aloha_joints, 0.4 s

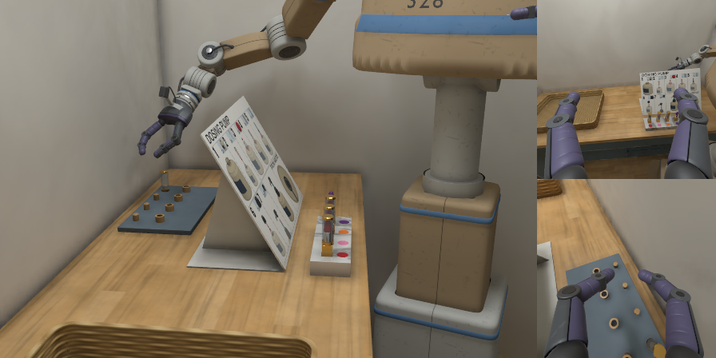R joints -46 32 61 73 -53 15 114, 168 -674 1012, 80 -10 -59, -13 -99 0, 32, tips 0 -25 146, 0 24 147. L joints 9 62 -3 141 -38 14 163, 310 130 1329, 29 -95 -15, -96 -29 -3, 126, tips 0 75 146, 0 -74 147. Torso joints 719. Base. Camera 1201 169 1354, -85 -43 -30, -45 89 -1
[0.158, 1.075, -0.054, 2.457, -0.671, 0.243, 2.846, 1.00, 0.000, 0.075, 0.146, 0.000, -0.074, 0.147, -0.795, 0.564, 1.060, 1.279, -0.928, 0.255, 1.996, 0.25, 0.000, -0.025, 0.146, 0.000, 0.024, 0.147, 0.719, 0.000, 0.000, 0.000]

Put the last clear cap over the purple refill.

[0.158, 1.074, -0.054, 2.457, -0.671, 0.242, 2.846, 1.00, 0.000, 0.075, 0.146, 0.000, -0.074, 0.147, -0.823, 0.548, 1.060, 1.053, -0.865, 0.290, 1.949, 0.25, 0.000, -0.024, 0.146, 0.000, 0.024, 0.147, 0.719, 0.000, 0.000, 0.000]
